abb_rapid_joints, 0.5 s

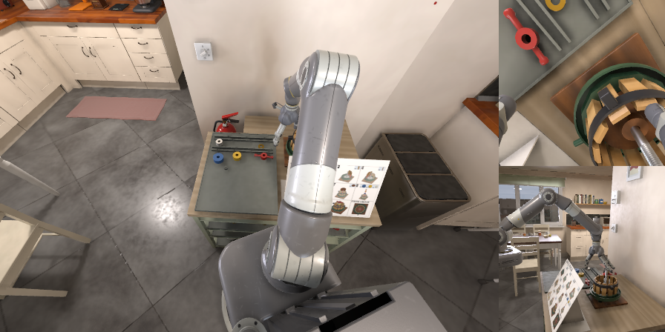R joints 33 45 8 85 -25 56 29, 624 -301 181, 2 -4 -100, 42 -90 5, 140, tips 0 -83 177, 30 120 161, 0 80 179, -30 119 162. Torso joints 828. Base. Camera 8 131 907, 55 -20 -81, -34 -94 0
MoveAbsJ [32.7,45.3,7.9,84.9,-24.9,56.4,29.1], vmax, fine, tool0;
g_MoveTo 139.7;
Set_thumb [0.0,-83.1,177.0];
Set_index [30.3,120.3,160.9];
Set_middle [0.0,80.0,179.1];
Set_ring [-30.3,119.5,161.6];
Set_torso [828.1];
Set_base [0.0,0.0,0.0];

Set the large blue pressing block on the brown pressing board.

MoveAbsJ [22.9,45.3,9.7,89.4,-25.9,51.6,39.8], vmax, fine, tool0;
g_MoveTo 116.9;
Set_thumb [0.0,-70.9,176.0];
Set_index [30.3,124.3,156.9];
Set_middle [0.0,67.1,178.4];
Set_ring [-30.3,124.5,156.6];
Set_base [-0.1,0.0,0.0];
